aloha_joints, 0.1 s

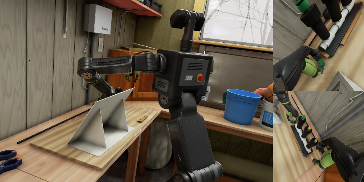R joints 79 25 -74 72 93 -63 -27, 581 -45 251, 0 0 -100, 37 93 0, 36, tips 15 21 125, 24 72 126, 6 72 125, -10 40 66, -21 39 59. L joints 73 62 -118 114 15 -52 98, 426 282 42, 0 0 -100, -99 -10 0, 33, tips 15 -23 125, 24 -70 125, 6 -70 126, -10 -40 66, -22 -39 60. Torso joints 459. Base. Camera -830 901 584, 79 -56 -24, -55 -83 12
[1.273, 1.079, -2.053, 1.993, 0.260, -0.901, 1.703, 0.34, 0.015, -0.023, 0.125, 0.024, -0.070, 0.125, 0.006, -0.070, 0.126, -0.010, -0.040, 0.066, -0.022, -0.039, 0.060, 1.379, 0.443, -1.298, 1.255, 1.619, -1.103, -0.467, 0.37, 0.015, 0.021, 0.125, 0.024, 0.072, 0.126, 0.006, 0.072, 0.125, -0.010, 0.040, 0.066, -0.021, 0.039, 0.059, 0.459, 0.000, 0.000, 0.000]

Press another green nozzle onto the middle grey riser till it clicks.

[1.273, 1.079, -2.054, 1.994, 0.260, -0.901, 1.703, 0.20, 0.015, -0.032, 0.125, 0.024, -0.062, 0.126, 0.006, -0.061, 0.126, -0.010, -0.040, 0.066, -0.021, -0.039, 0.060, 1.379, 0.443, -1.298, 1.255, 1.619, -1.103, -0.467, 0.37, 0.015, 0.021, 0.125, 0.024, 0.072, 0.126, 0.006, 0.072, 0.125, -0.010, 0.040, 0.066, -0.021, 0.039, 0.059, 0.459, 0.000, 0.000, 0.000]
